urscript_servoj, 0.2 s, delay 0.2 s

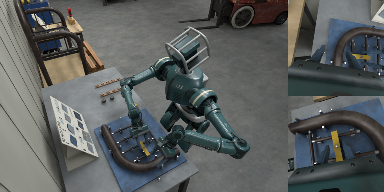R joints 81 4 -86 82 -91 58 -15, 444 176 76, 1 58 -82, 100 0 1, 41. L joints 72 82 -62 126 -107 73 40, 454 329 151, 55 -6 -83, -10 -100 1, 68. Torso joints 359. Base. Camera 766 785 1100, -35 -66 -67, -87 49 -1
servoj([1.4165, 0.0756, -1.4969, 1.4329, -1.5901, 1.0114, -0.2618]) # right
rq_move(160) # right
servoj([1.2500, 1.4260, -1.0816, 2.1999, -1.8682, 1.2664, 0.7024]) # left
rq_move(99) # left
set_torso([0.359])
set_base([0.000, 0.000, 0.0000])

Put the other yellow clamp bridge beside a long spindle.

servoj([1.4434, 0.3095, -1.4484, 1.6883, -1.5167, 1.0903, -0.3017]) # right
rq_move(144) # right
